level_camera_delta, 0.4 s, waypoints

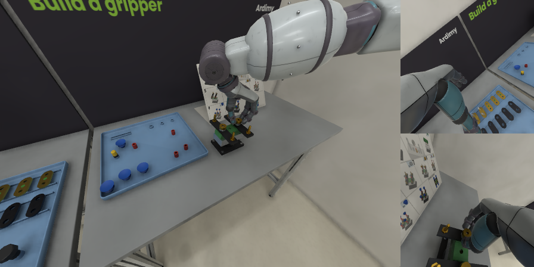R 155 313 440, 4 100 1, 98 -4 22, 20, tips 20 37 153, 34 78 154, 9 77 155. L -618 84 112, 0 100 0, 26 0 -97, 119, tips 21 14 152, 30 -130 154, 6 -130 154. Base. Head -15 42. Camera 441, 0 67 75, 100 0 0

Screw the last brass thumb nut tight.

R501500500500449500504t499498500i500504500m500503500 L500500501500500500500 B500500500 E501500
